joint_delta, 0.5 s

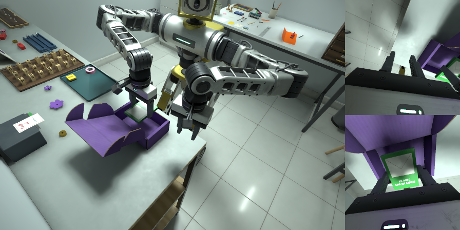R joints 107 0 -99 72 -71 87 -108, 452 60 105, -1 0 -100, -4 -100 0, 74. L joints 112 52 -100 94 -76 97 -130, 461 266 142, 1 0 -100, 14 -99 0, 40. Torso joints 325. Base. Camera 820 420 618, -59 -36 -72, -59 80 9

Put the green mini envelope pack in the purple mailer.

R446498447509465429501498 L500500500500500501500500 B500500500
